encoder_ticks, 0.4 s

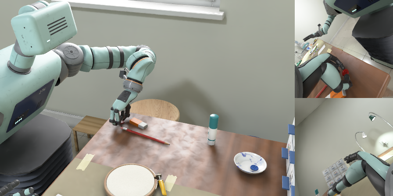R joints -33 62 46 135 39 33 94, 450 -340 126, 43 90 9, 81 -43 41, 81, tips 13 -10 103, 18 89 104, 3 90 105. L joints 85 70 -39 128 135 -88 -3, 453 103 2, 1 1 -100, 26 97 2, 9, tips 15 -24 91, 15 -53 91, 5 -37 57. Torso joints 11. Camera 829 -667 571, -30 82 -49, 94 35 0
1672,2756,2569,3588,2488,2418,3112,81,13,-10,103,18,89,104,3,90,105,3020,2841,1608,3505,3581,1049,2011,9,15,-24,91,15,-53,91,5,-37,57,11

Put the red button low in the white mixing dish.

1672,2756,2568,3588,2487,2418,3112,81,13,-10,103,18,89,104,3,90,105,3045,2849,1612,3503,3608,1040,2022,0,15,-29,89,15,-48,89,5,-37,55,12
